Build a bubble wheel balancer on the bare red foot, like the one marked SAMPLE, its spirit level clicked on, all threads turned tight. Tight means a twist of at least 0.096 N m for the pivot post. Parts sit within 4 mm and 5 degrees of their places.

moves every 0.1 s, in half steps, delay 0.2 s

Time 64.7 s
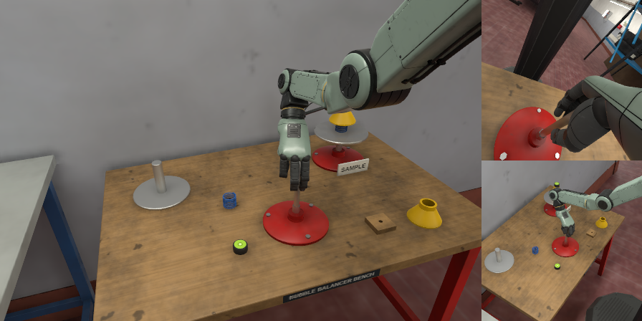C531 R531630443499600500489500401023t519535649i531577650m508577650r487548580e554546396

Rt500504500i500495500m500495500
Rt500504500i500495500m500495500
Rt500499500i500495500m500495500
Ri500495500m500495500
Ri499494500m500495500
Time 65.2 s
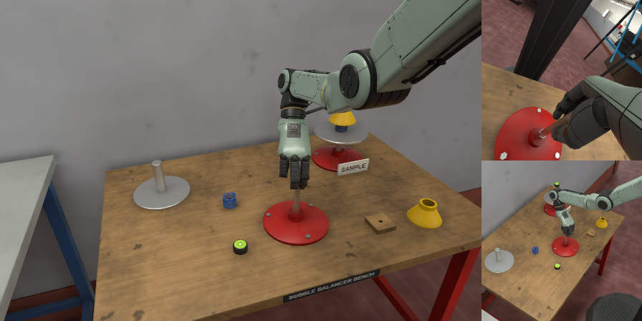C531 R531629443499600500489500401010t519540649i531569650m508569650r487548580e554546396

Ri499494500m500500499
Rt501507499i499498499m500498499r500500499
Rt501514496i499496497m500495497r500500497
Rt502518495i498493496m499492497r500500496
R500500500500504500500t501512496i498494497m499495497r500500496
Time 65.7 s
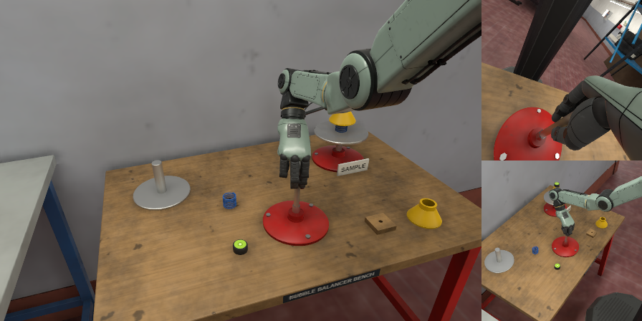C531 R531629443499600500489500401007t519539649i531565651m508566650r487548579e554546396

R500498500500518500500t501511497r500500496
R500498500500536500500r500500497
R500498500500558500500m500495498r500500497
R500498498500572500500r500501497
R500498498500576502500t502513496i499492497m500494497r500501497
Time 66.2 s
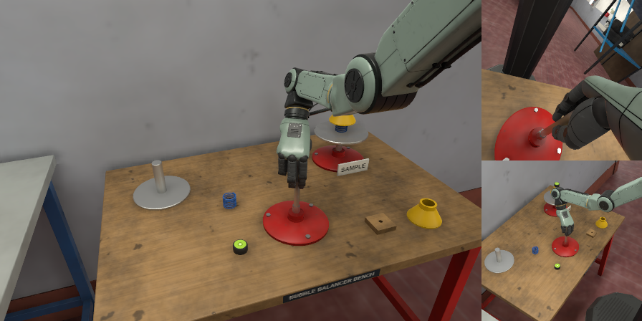C531 R531630443500600500469500405006t519541648i530566650m507566649r487548573e556547395

R500500498500578502500t502515495i498491497m500493497r500501497
R500500498500578502500r500501498
R500498498502578500500r500501498
R500498498502576500500r500502499
R500500498502578500500t502515495
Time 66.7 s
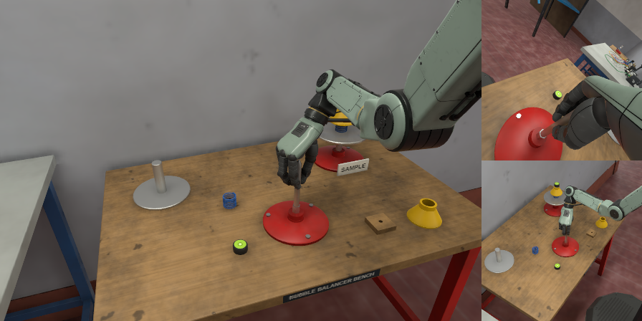C531 R531630443500600500413500451005t519541648i530566650m508566649r487550569e567559381

R500500498502578500500
R500498498502578500500
R500498498500578500500
R500498498500576500500
R500498498502570500500
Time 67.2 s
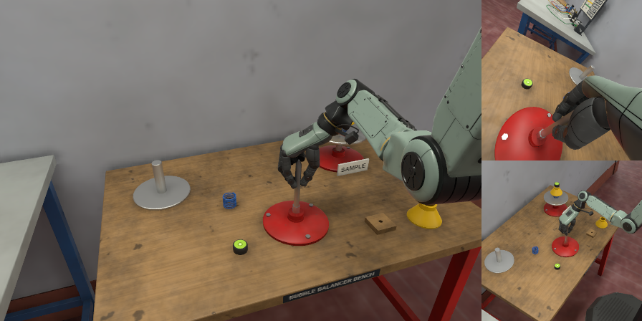C531 R531630443500600500403500523005t519541648i530566650m508566649r487552568e571568358

R500498498502566498500
R500498498502560498500
R500498498502556498500
R500498498502554498500
R500498500500552498500
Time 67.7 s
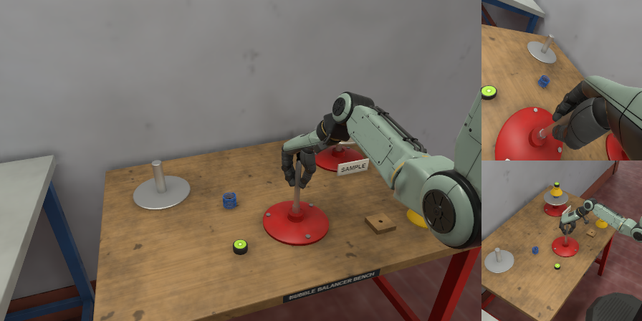C531 R531630443500600500435500576005t519542648i530566650m508566650r487552568e572572341

R500498500500550500500
R500498498502550500500
R500498498500550498500
R500498500500550498500
R500498500500552498500
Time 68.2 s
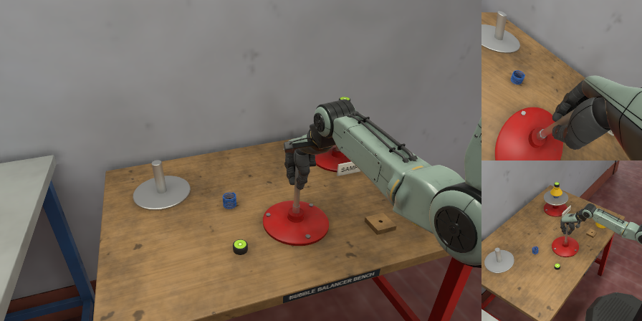C531 R531630443499600500479500598005t519542648i530566650m508566650r487552568e573572334

R500498498500554498500
R500498500500556498500
R500498500498560500500
R500498500498566500500
R500498500498570498500
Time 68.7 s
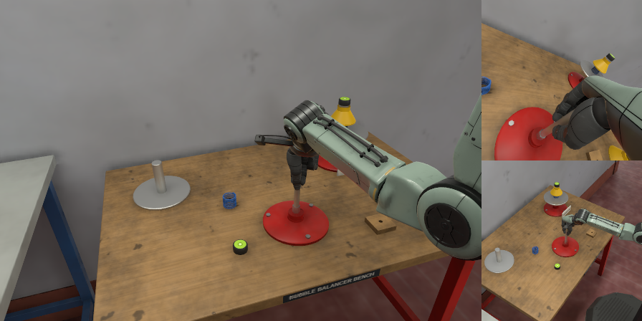C531 R531630443500600500531500595005t519542648i530566650m508566649r487552568e570572338

R500498500498572500500
R500498498500576500500
R500498498498578500500
R500498500498578500500
R500498500498576500500
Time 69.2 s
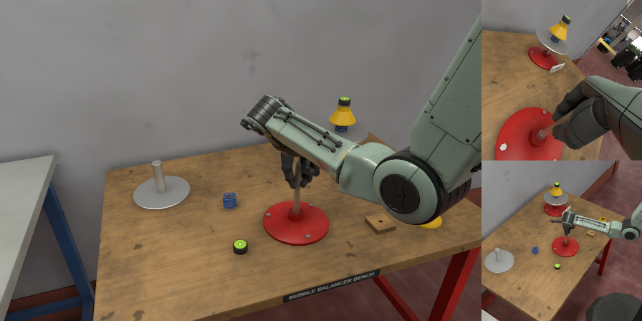C531 R531630443500600501585500553005t519542648i530566650m508566649r487552568e559569351

R500498500498574500500
R500498500498562500500
R500496498498544500500
R500496498500524500500
hold
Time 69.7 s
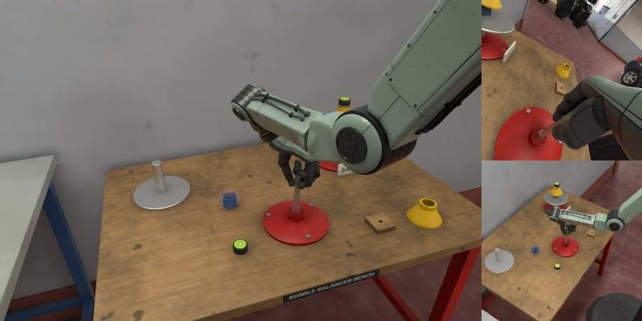C531 R531630443500600500599500490005t519542648i530566650m508566649r487552568e548561370

hold
Rt501511497i499493498m500495498
R500498500498498502500t500504499i500498499m500498499
Rt500499500i500501500m500501500
R500498498500496500500
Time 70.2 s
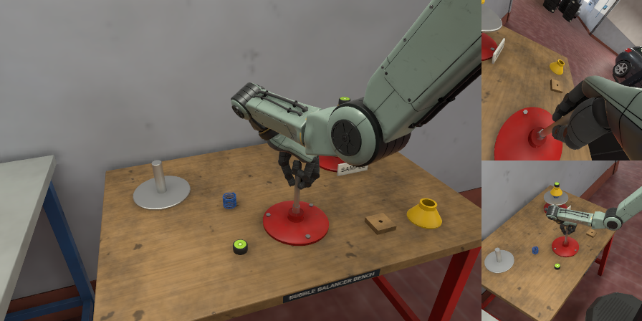C531 R531630443500600500599500483006t519541648i531566650m508566650r487552568e546559373

R500498500502492500500i499501500m500501500
R500498500500486500500t500500499i499501500m500501500
R500498500500470500500t500498500i499503500m500503500
R500500500500452500500t500493500i500509499m500510499r500499503
R498500498500436500500i500509499m500511499r500498507
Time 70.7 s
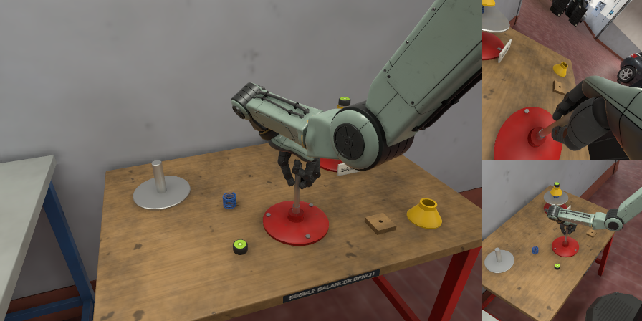C531 R531629443500600499600500492010t519539648i530569651m508568650r487552568e547560372

R500500498502428500500t500496500i501506499m500506500r500497508
R500502498502426500500t500500501i501502500r500498507
R500502500502426500500t500502501m500499501r500499505
R500500500502424500500t500502500
R502500500502426502500
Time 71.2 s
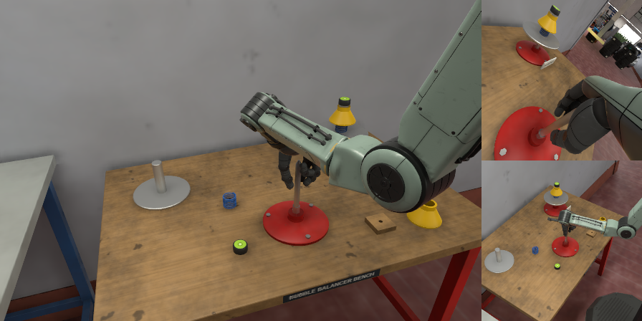C531 R531629443501600499585500553025t519533649i531578649m508578649r487548577e556567356

R502500500502428502500
R500500500502430500500i500499500
R500500498502436500500
R500502500502440502500
R500502500502444502500
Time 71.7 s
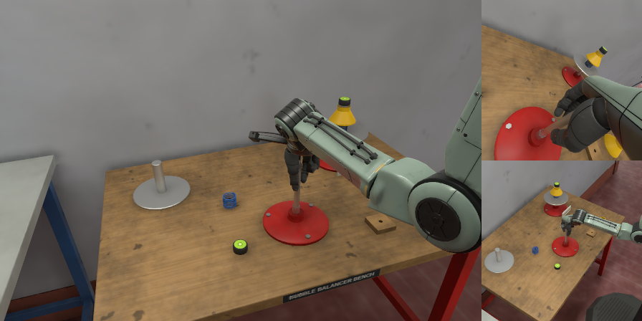C531 R531629443501600499531500595023t519535648i531577650m508577650r487548579e568572341

R500500500500446502500
R502500500500448502500
R502498502502450502500
R500500500502452502500
R500500500500452502500
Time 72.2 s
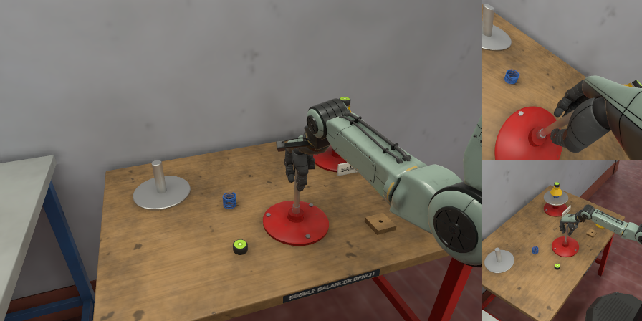C531 R531629443501600500479500598023t519535648i531577650m508577650r487548579e573572335

R500500502500450500500
R500500502500448500500
R500502500498448500500
R500500500498444500500
R502500500500440502500
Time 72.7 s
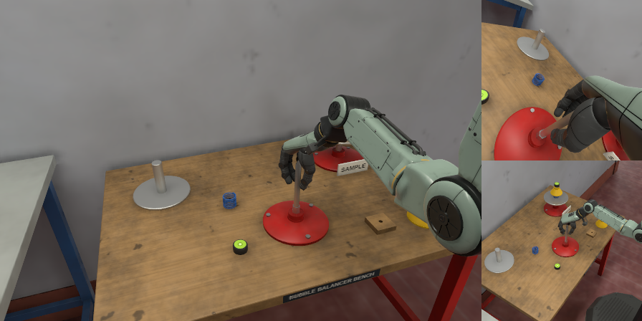C531 R531630443501600501436500577023t519535648i531577650m508577650r487548579e573572338

R502500500500438502500
R500500500498446500500
R500498500498460500500
R500500500498478500500
hold
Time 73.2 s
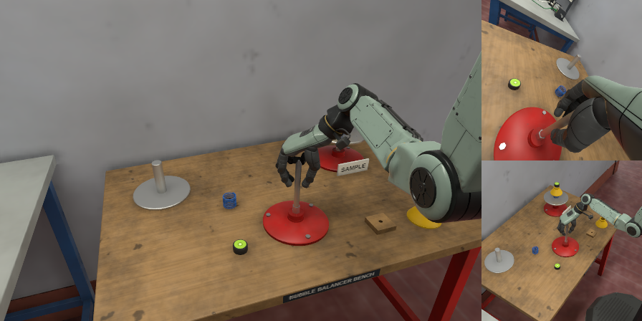C531 R531629443500600501406500534023t519535648i531577650m508577650r487548579e572570351

hold
hold
Rt500501500i500499500m500498500
Rt500504500i500496500m500495500
Rm500495500
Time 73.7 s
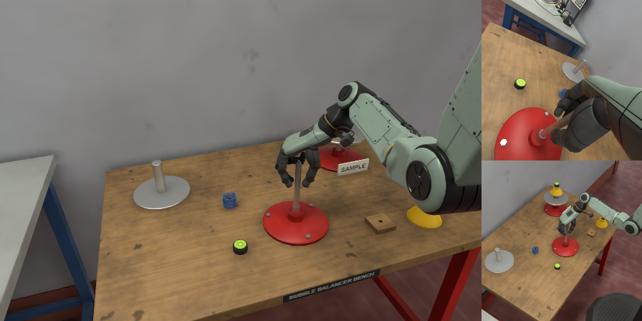C531 R531629443500600500404500528023t519535648i531577650m508577650r487548579e572570354

Rt500504500i500496500m500495500
Rt500504500i500496500m500495500
Rt500501500i500496500m500495500
Rt500499500i500496500m500495500
R500500500i500496500m500499500
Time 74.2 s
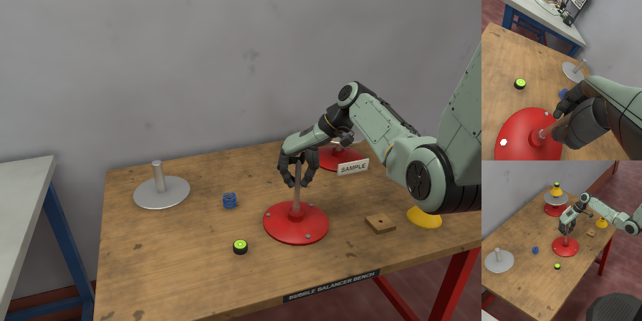C531 R531629443500600500404500528011t519539649i531571650m508569650r487548579e572570354

Ri500496500
Ri500495500
Ri499495500
Rt501505499i499499499m500497498
Rt501512497i498496498m500493497r500501497
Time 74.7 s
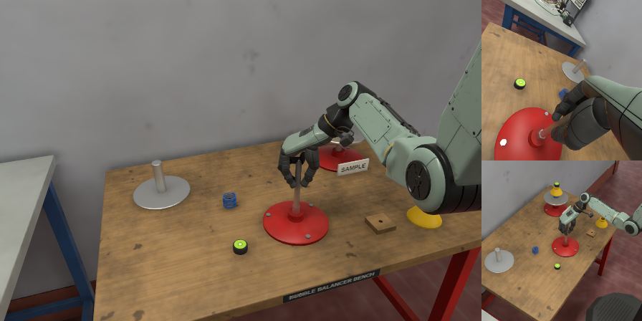C531 R531629443500600500404500528009t519538649i532565650m508568650r487548579e572570354

Rt502518495i498493497m499491496r500500496
R500498500500504500500t501512497i499495498m499494498
R500498500500516500500t501511497r500500497
R500500500500532500500m500494497r500500497
R500500500500550500500r500500497
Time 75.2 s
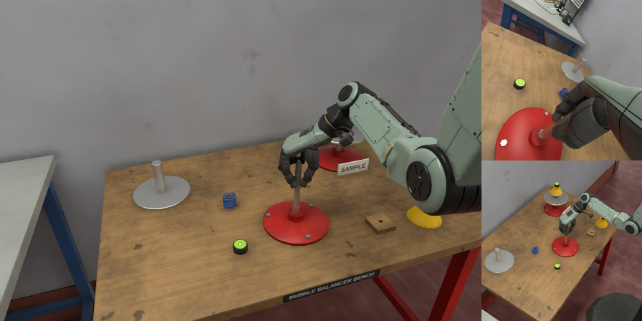C531 R531629443500600500405500531006t519541648i531565650m508567650r487548575e572570354

R500500500502560500500i498494498r500501497
R500500500502560500500t501513496m500493497r500501497
R500500500502556500500t501515495i498493497r500501497
R500500500500554498500t501516495i498492497m499492496r500501497
R500500500500552498500
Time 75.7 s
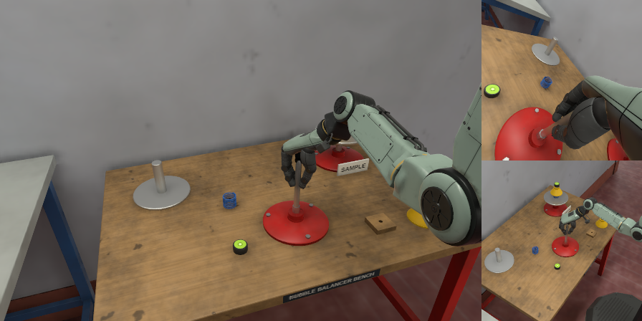C531 R531630443500600500431500573006t519541648i530565650m508567650r487549570e572572342

R500498500502552500500r500502499
R500498500502550500500
R500498500500550500500
R500500500500550500500
R500500500500550500500
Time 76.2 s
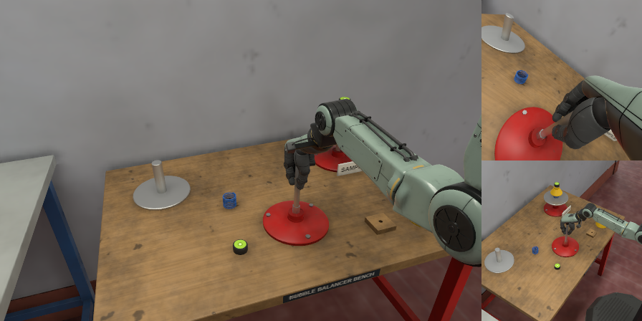C531 R531630443500600500474500597005t519542648i530565650m508566650r487552568e573572335

R500498500500552500500
R500498500500556500500
R500500500500558498500
R500500498498562498500
R500498498498568500500
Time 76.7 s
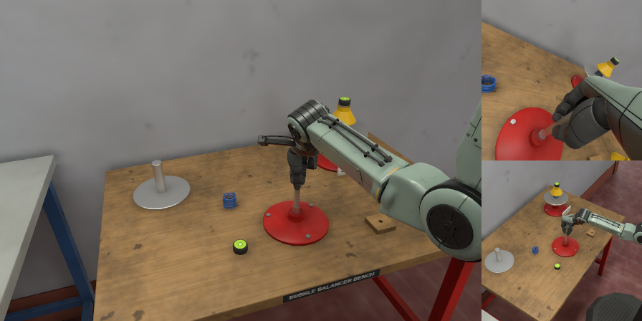C531 R531630443500600500524500597005t519542648i530565650m508566650r487552568e571572337

R500500500498572500500
R502500500498576500500
R500498498498578500500
R500498498498576500500
R500498498498576500500
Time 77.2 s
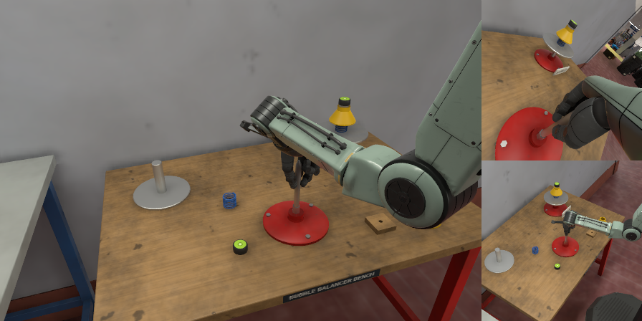C531 R531630443500600500580500560005t519542648i530565650m508567650r487552568e561570350

R500498498498578500500
R500498498498566500500
R500498498498550500500
R500498498498530500500
hold
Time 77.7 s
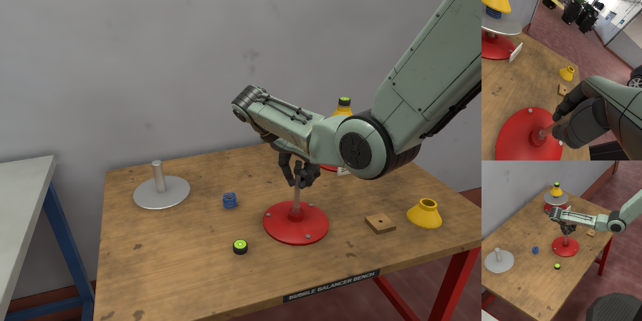C531 R531630444500600500600500496005t519542648i530566650m508567650r487552568e549562368

R500498498500502500500
hold
hold
Rt500514496i499493497m500493497
R500498498500498502500t500506498i499497499m500497499
R500498498500496502500t501500500i500501500m499500500
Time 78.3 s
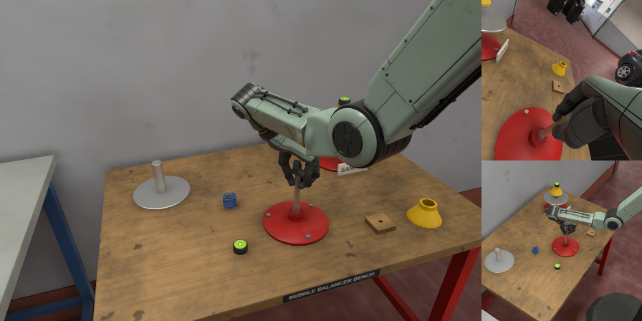C531 R531630444501600500599499486005t519542648i530565650m508567650r487552568e547559372

Rt500499500m500501500
R500498500500492500500i500501500
R502500502500484500500t499500500m500501500
R502500502500468500500t500499500i499502500m500502500
R502500500500452500500t500495500i499506500m500508500r500499502
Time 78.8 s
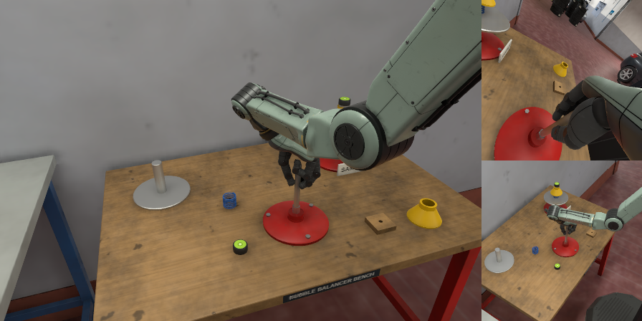C531 R531629443500600499599500490009t520539649i531567650m508568650r487552568e547560372

R502500500502440500500t500492500i500509500m500510500r500498506
R500500500502432500500t500495500m500507500r500497508
R500500500502430500500t500499500r500498508
R500500500502430500500t500502500m501500500r500499505
R500500500502430500500t500502500r500500503
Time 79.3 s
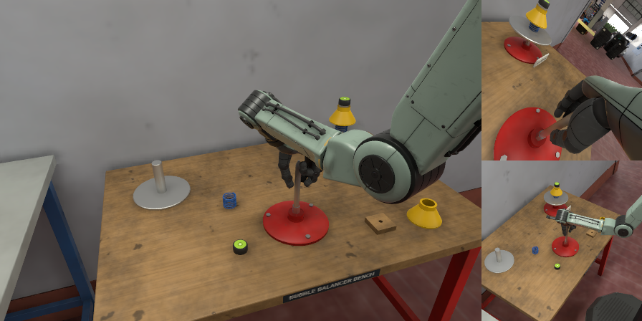C531 R532629444500600499591500542025t519533649i530576650m507578650r487549575e554566359

R500500500502430502500
R500500500502428502500r500500501
R500500500502430500500
R500500500502434500500
R500498500502440502500
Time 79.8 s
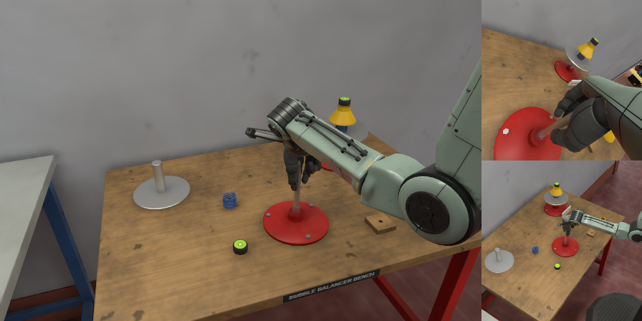C531 R532630444501600499545501589023t519535649i530577650m508578650r487548579e566571343

R502498500502444502500
R502500500502446502500
R500500500502448502500
R500498502502448502500
R500498502500450502500
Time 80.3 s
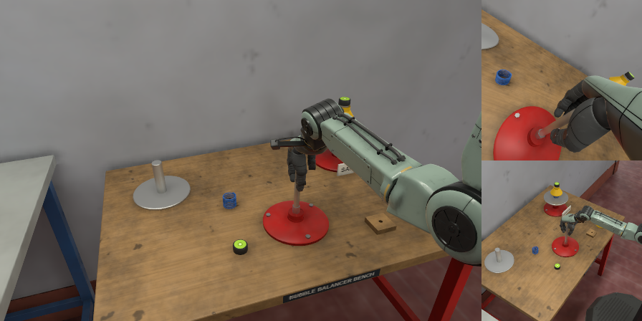C531 R532630443501600500490500600023t519535649i530577650m508578650r487548579e572572335

R500500502500452500500
R500500502500454500500
R500500500500462502500
R500500498500478502500
hold
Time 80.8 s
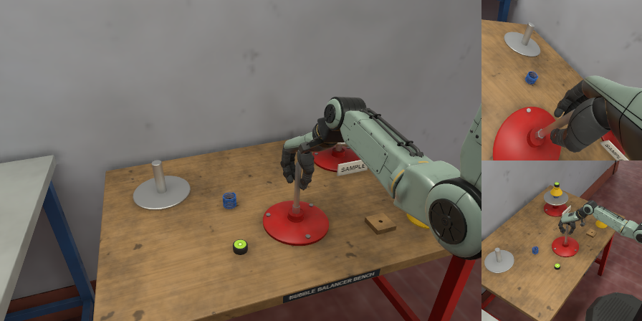C531 R532629444501600500450500587023t519535649i530577650m508578650r487548579e573572337

hold
Rt500501500i500499500m500499500
Rt500504500i500496500m500496500
Rt500505500i500494500m500495500
Rt500505500i500494500m500495500
Rt500505500i500494500m500494500
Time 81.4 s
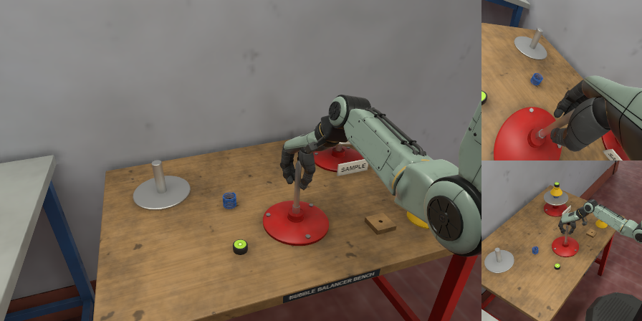C531 R532629444500600500442500582019t520537649i530574650m508575650r487548579e573572338

Rt500500499i500494500m500495500
Rt500499500i500494500m500494500
Ri500499499m500494500
Rm500494500
Rt501511497i499492498m499496498r500500499
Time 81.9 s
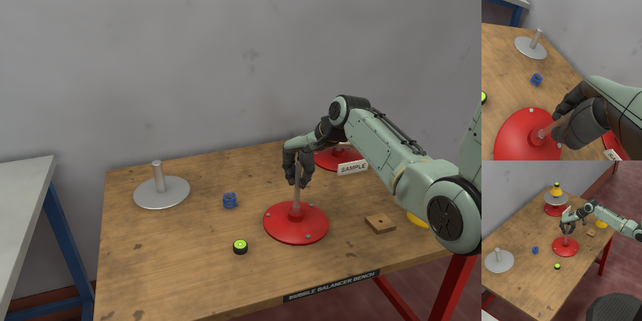C531 R532629444500600500442500582009t519538649i531567651m508567650r487548579e573572338

Rt502519494i498488497m499494496r500500496
R502500500500510500500t502520493i498488496m499494495
R502500500500524500500t502519494i497487496m499493496r500500496
R500500500500538500500r500500497
R500500500500546498500t503521493i496486495m500493497r500500497
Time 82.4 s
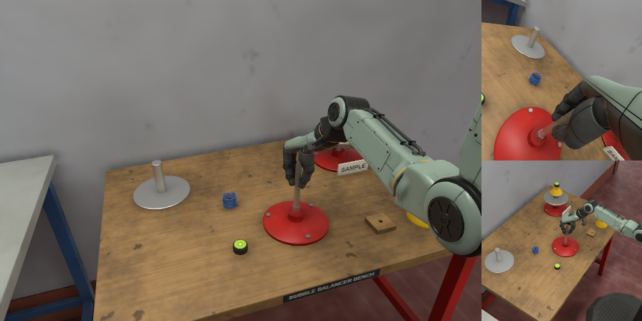C531 R532629444500600500445500583004t520541648i532566651m508563649r487549576e573572338

R500500498500550498500t504525491i496485494m500492496r500501497
R502500498500550500500t505526490i496484493r500501497
R502500498500550500500m499491495r500501497
R500500498500552498500t506526490r500501497
R500500500500554498500t507525491
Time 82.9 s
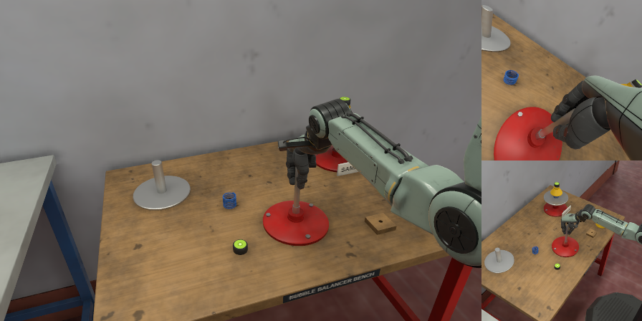C531 R532629443500600500489500599001t517543648i533564651m508562648r487550571e573572334

R500500500500556500500t506524491i494487494m500491495r499501498
R502500500498560500500
R502500500498566500500
R502500500498570500500
R502500500498572500500
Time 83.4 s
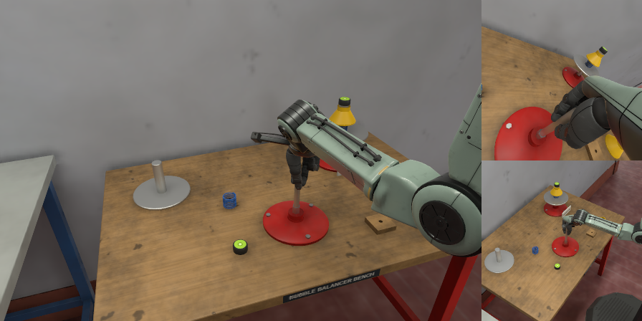C531 R532630443500600500542500591000t515544647i533564650m508562648r486551567e569572339

R500500500498574500500
R500500498498576500500
R500500498498576500500
R500500498498574500500
R501500496498570502500
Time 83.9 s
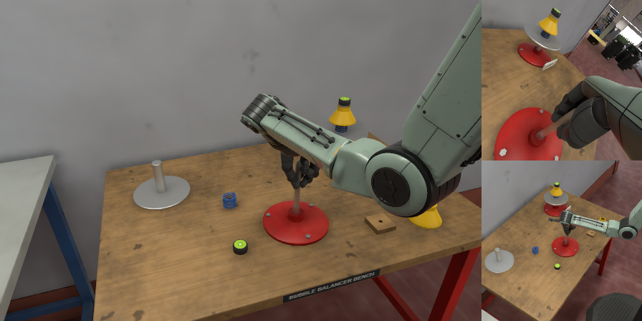C531 R531630443500600501590499543000t511545647i532563650m508564648r486551567e557568354

R499498496498558502500
R499498496498542502500
R499498494498522502500t516520493i497491496m498485493r500501500
hold
hold
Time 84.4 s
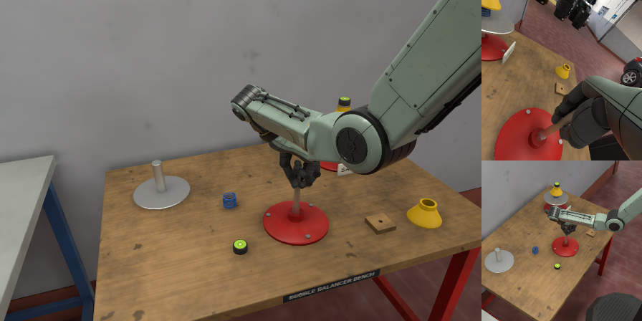C531 R532630444501600500600499492000t506547645i531559649m508566649r486551567e548561370

Rt515520493i496490496m500487494
Rt515518494i496491496m500489495
Rt512503500i499503500m501501499r501498504
Rt508480503i500524502m501514500r501497508
Rt506470503i501530502m502529501r500499507
Rt507469502i499531500m501524501r500498508
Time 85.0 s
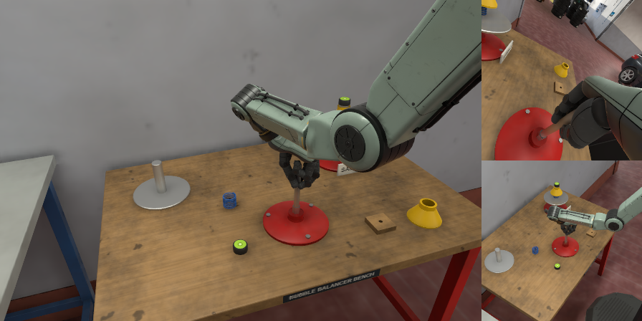C531 R531630444500600500600500491000t507547645i531562649m507567649r486550570e547560371

Rt506483501i499517499m500518500r500499506
R499496504500496502500t506494500i499507499m500507500
R500482502500488500500t502500500
R500464500500476500500
R498446498500460500500t500501500
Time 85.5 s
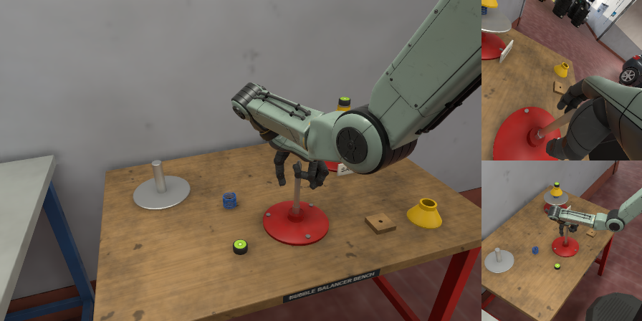C531 R531629443500600499600500493062t519515649i531597650m508596650r487548580e548560370

R498432498500446500500
R496420499500440500500
R490414500500436500500
R474420497502430500500
R456428496502426500500
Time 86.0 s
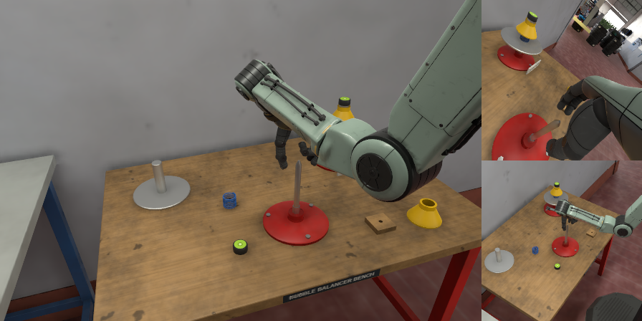C531 R531611443500600499593500537061t519516648i531597650m508596650r487548580e553566360

R432442492500426498500
R410460492500426498500
R398482492500424500500
R394496491500424502500
R394508489500426502500
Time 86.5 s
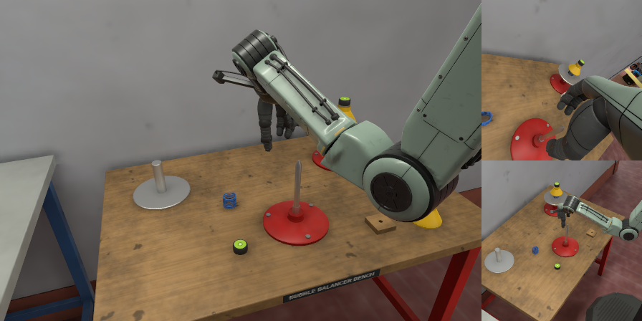C531 R516595441501600500553500585061t519516648i531597650m508596650r487548580e555568352

R394518489499424504500
R394526489499424504500
R394530489501424504500
R396534490501424504500
R400538490499426504500
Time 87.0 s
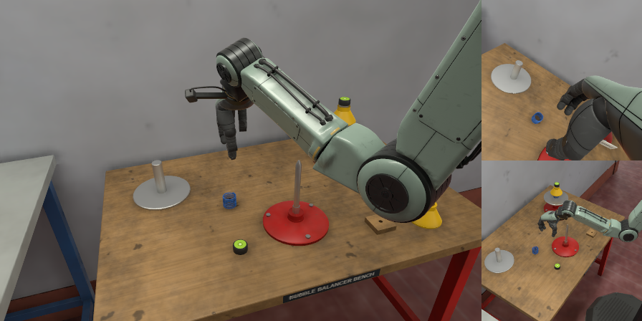C531 R484599438502600500477501597061t519516648i531597650m508596650r487548580e553568352

R402542491499432504500
R402544493499440504500
R404546491499456504500
R408550492499472504500
R420548492501486504500
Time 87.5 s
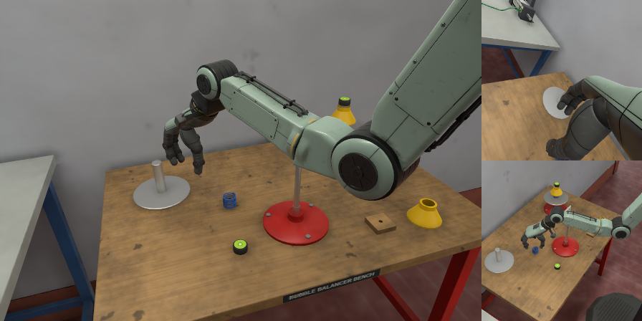C531 R457610435502600500424501565061t519516648i531597650m508596650r487548580e545564359

R436544493
R458536495
R476526496
R490516498
R498506500
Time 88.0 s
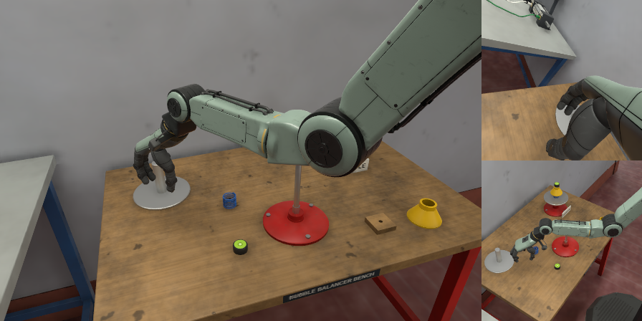C531 R440621434501600500418501557061t519516648i531597650m508596650r487548580e533557365

hold
hold
B502500500
B509500500
B520500500
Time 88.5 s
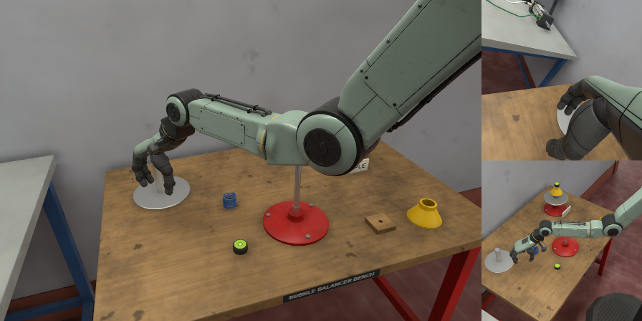C531 R439623433500600501418500558061t519516648i531597650m508596650r487548580e533557365

B532500500
B541500500
B549500501
B554500501
B556500501
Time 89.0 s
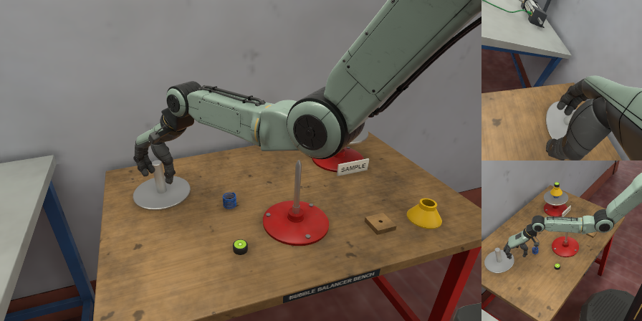C531 R436623449500600501418499558061t519516648i531597650m508596650r487548580e530557378

B554500500
B551500500
B545500500
B536500501
B525500501
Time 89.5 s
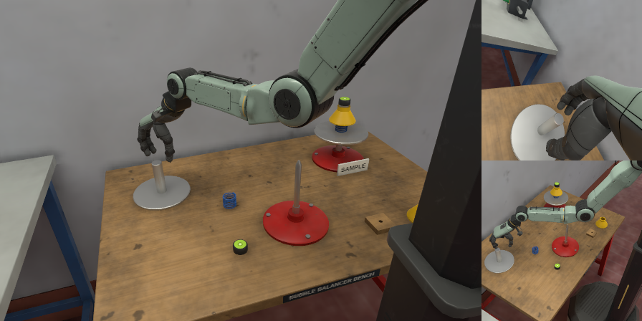C531 R431623478500600500418500558061t519516648i531597650m508596650r487548580e525557407

B514500500
hold
hold
hold
hold
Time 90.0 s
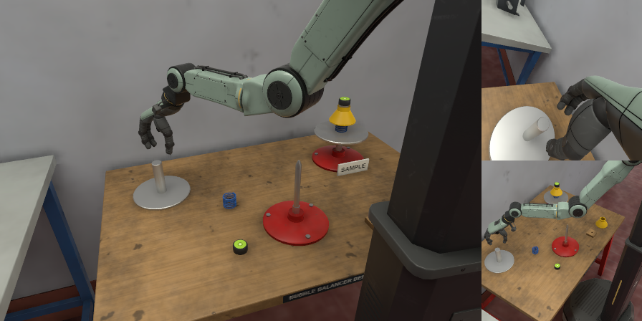C531 R429623487500600500418500557061t519516648i531597650m508596650r487548580e523557419

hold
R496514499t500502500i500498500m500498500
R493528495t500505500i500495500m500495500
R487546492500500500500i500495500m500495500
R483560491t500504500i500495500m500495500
